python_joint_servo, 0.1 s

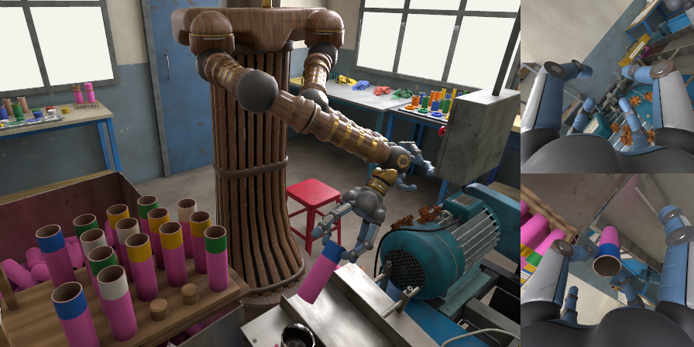R joints 10 93 -118 78 75 -102 59, 761 -155 1006, 12 -69 -71, 99 17 1, 46, tips 0 -33 178, 116 0 176, 0 33 178, -115 0 177. L joints -43 83 137 134 28 -116 -29, 644 246 1085, 97 -26 0, -26 -97 0, 79, tips 0 50 179, 49 0 179, 0 -49 179, -49 0 179. Torso joints 402. Base. Camera 1321 -666 1598, -80 40 -45, 44 90 1
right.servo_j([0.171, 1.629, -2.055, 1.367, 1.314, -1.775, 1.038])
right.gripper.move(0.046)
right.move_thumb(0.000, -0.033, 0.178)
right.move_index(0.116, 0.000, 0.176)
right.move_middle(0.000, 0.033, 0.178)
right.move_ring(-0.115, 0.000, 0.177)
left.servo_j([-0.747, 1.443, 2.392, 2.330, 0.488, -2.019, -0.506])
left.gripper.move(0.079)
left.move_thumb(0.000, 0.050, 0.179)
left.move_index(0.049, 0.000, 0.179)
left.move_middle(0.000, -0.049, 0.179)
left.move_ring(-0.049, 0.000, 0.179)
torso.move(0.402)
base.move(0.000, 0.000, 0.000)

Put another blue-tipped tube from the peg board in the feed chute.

right.servo_j([0.166, 1.592, -2.069, 1.359, 1.299, -1.732, 1.054])
right.gripper.move(0.031)
right.move_thumb(0.000, -0.026, 0.175)
right.move_middle(0.000, 0.022, 0.173)
right.move_ring(-0.116, 0.000, 0.176)
left.servo_j([-0.748, 1.444, 2.390, 2.332, 0.488, -2.019, -0.506])
left.move_index(0.050, 0.000, 0.179)
torso.move(0.401)
